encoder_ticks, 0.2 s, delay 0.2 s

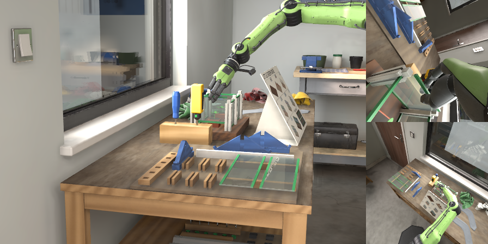R joints -44 100 69 10 65, 462 -679 161, 20 -49 -85, 94 34 2, 0, tips 15 39 124, 24 53 125, 6 53 125, -10 38 61. Torso joints 731. Base. Camera 2144 338 451, -81 -56 -19, -57 82 0
1542,3185,2835,2159,2787,0,15,39,124,24,53,125,6,53,125,-10,38,61,731,0,0,2048

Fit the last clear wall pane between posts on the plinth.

1546,3189,2825,2175,2791,0,16,47,121,23,49,123,5,49,123,-10,38,61,696,0,0,2048
